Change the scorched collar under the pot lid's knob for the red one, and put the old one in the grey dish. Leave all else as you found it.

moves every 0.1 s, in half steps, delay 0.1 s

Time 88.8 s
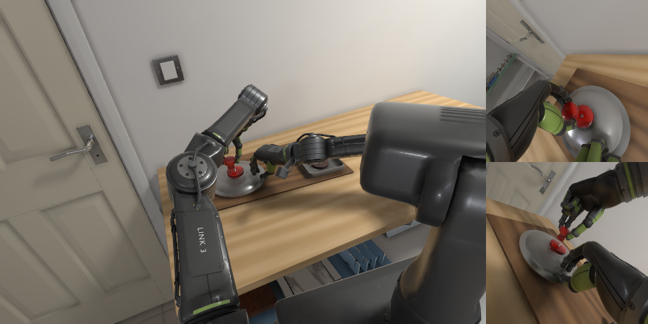C534 R497625420467590529432456559009t515536623i524561626m506560625r490540566l479539560e603589378 L475611423500600500597500477032t514478624i523431625m506431625r490457556l478458551e465573348

Ri500498499 L507498503
Rt500494502 L502498500502496502500
Rt499493502
L498498500500500500500
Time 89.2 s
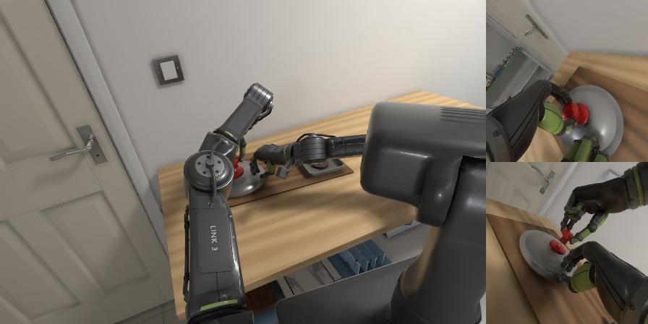C534 R497625420467590529432456559009t515536623i524561625m506560625r490540566l479539560e603589378 L477611424500600501599501484032t514478624i523431625m506431625r490457556l478458551e472575349

Rt499492502i500497500
Rt499491503
Rt499490503
hold
Rt499489502
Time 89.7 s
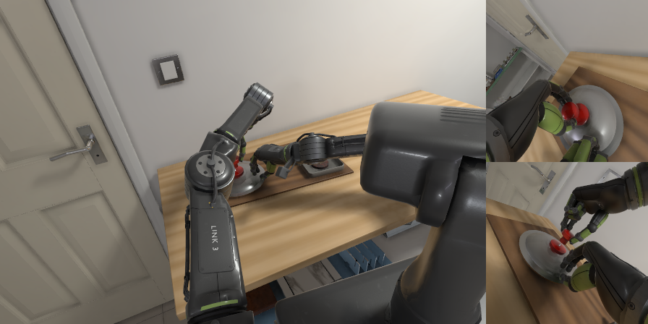C534 R497625420467590529432456559008t515537624i524559625m506560625r490540566l479539560e603589378 L477611424500600501599500483032t514478624i523431625m506431625r490457556l478458551e473575350

Rt500488502
Rt500487502 L496500499
Ri500501500 L494500499
Rt500486503
Ri500502500
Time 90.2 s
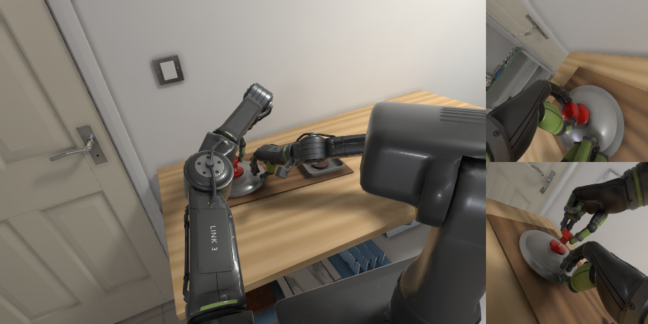C534 R496625420467590529432456559008t515536624i524558625m506560625r490540566l479539560e603589378 L477611424500600501599500483032t514478624i523431625m506431625r490457556l478458551e472575349

Rt500486503i500502500
Rt500485503
R498518500t500484503
R498506500
R500492500
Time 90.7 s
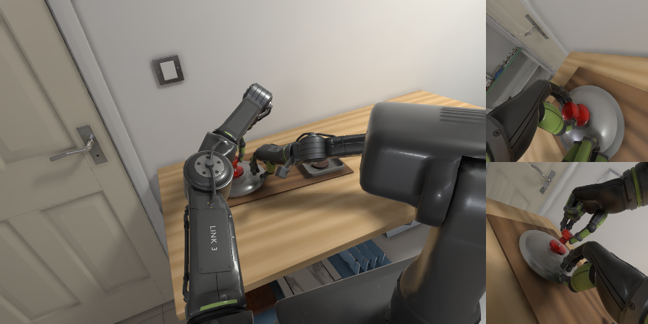C534 R496625420467590528432457559009t515535624i524560625m506560625r490540566l479539560e603589378 L476611424500600501599500483032t514478624i523431625m506431625r490457556l478458551e472575349

R504478499t500484502 L498498498
R508474497
R510488497t500502499
R508510497t500511498
